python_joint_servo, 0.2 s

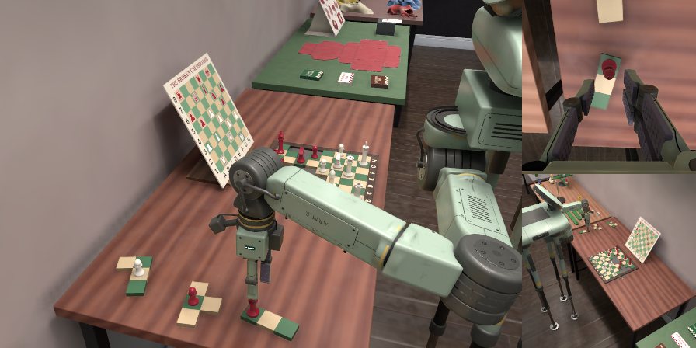R joints -94 94 79 116 82 98 -22, 576 255 98, 0 0 -100, -2 -100 0, 36. Torso joints 618. Base. Camera 432 868 731, 18 -83 -53, -98 -22 1
arm.servo_j([-1.644, 1.633, 1.375, 2.024, 1.430, 1.716, -0.376])
arm.gripper.move(0.036)
torso.move(0.618)
base.move(0.000, 0.000, 0.000)

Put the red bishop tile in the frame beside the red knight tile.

arm.servo_j([-1.645, 1.629, 1.381, 2.027, 1.436, 1.712, -0.378])
